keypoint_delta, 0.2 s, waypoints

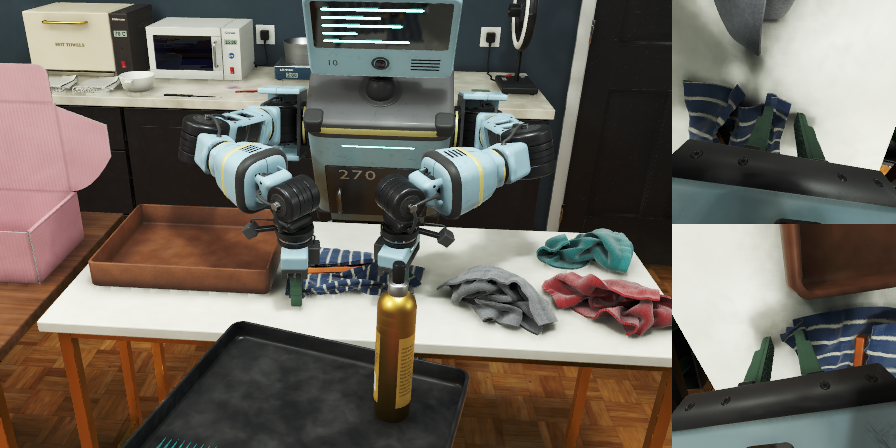R -70 662 1087, 0 100 10, -2 -10 100, 29. L 126 662 1092, 5 99 9, -38 10 -92, 29. Base. Camera 1477, 0 43 90, 100 -1 0

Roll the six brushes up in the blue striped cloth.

R500500504500499501500501492 L501501503501499501497501493
